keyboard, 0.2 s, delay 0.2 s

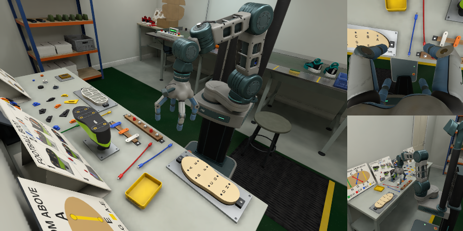R 40 421 606, -4 100 -7, -19 7 98, 123, tips 0 -70 158, 72 0 158, 0 72 158, -72 0 158. Base. Camera 609, 4 57 82, 100 -7 0

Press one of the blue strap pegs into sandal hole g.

> a6 f21 w2 i5 e2 l4 x35 thumb 0 8 0 index -6 0 0 middle 0 -7 0 ring 6 0 0
